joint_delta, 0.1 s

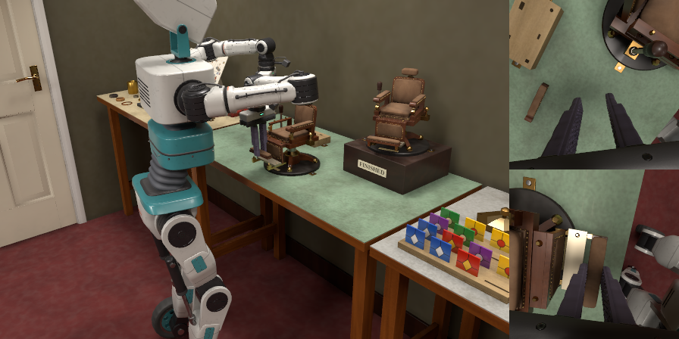R joints 97 25 -98 125 -91 82 -4, 322 -57 94, 5 1 -100, -97 -23 -5, 21. L joints 98 39 -87 100 97 -96 24, 465 166 178, 2 -1 -100, -62 -79 -1, 37. Torso joints 388. Base. Camera -349 -1596 753, 35 85 -40, 92 -40 -4

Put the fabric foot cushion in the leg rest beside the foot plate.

R496500486503486483518479 L470542481473468525329500 B500500500
